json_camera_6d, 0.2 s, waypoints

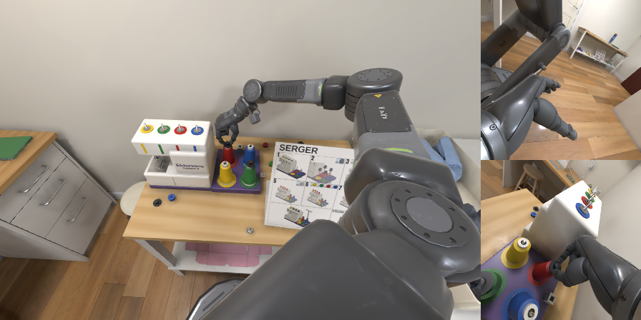R -52 -71 731, -1 65 76, -100 5 -6, 6, tips 15 31 124, 16 59 125, 7 44 65, -10 43 58, -22 42 52. L -227 832 444, 11 97 -21, -99 10 -6, 96, tips 15 12 123, 21 -106 124, 4 -106 125, -13 -107 122, -28 -104 102. Base. Head -37 49. Camera 1420, 1 -65 -76
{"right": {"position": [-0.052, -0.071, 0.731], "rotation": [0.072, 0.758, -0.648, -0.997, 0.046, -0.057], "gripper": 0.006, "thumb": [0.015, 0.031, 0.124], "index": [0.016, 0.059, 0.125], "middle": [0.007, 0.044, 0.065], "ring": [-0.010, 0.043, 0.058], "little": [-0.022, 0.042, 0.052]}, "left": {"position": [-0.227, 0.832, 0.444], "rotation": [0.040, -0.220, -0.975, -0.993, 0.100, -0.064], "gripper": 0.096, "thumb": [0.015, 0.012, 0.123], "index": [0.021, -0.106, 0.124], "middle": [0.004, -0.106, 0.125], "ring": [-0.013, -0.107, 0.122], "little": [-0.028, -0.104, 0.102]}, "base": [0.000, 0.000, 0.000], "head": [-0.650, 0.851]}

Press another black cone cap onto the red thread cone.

{"right": {"position": [-0.052, -0.072, 0.730], "rotation": [0.072, 0.758, -0.648, -0.997, 0.045, -0.058], "gripper": 0.015, "thumb": [0.015, 0.025, 0.124], "index": [0.015, 0.068, 0.125], "middle": [0.007, 0.044, 0.070], "ring": [-0.010, 0.040, 0.065], "little": [-0.021, 0.038, 0.058]}, "left": {"position": [-0.227, 0.832, 0.444], "rotation": [0.040, -0.219, -0.975, -0.993, 0.101, -0.063], "gripper": 0.096, "thumb": [0.015, 0.012, 0.123], "index": [0.021, -0.106, 0.124], "middle": [0.004, -0.106, 0.125], "ring": [-0.013, -0.107, 0.122], "little": [-0.028, -0.104, 0.102]}, "base": [0.000, 0.000, 0.000], "head": [-0.650, 0.851]}
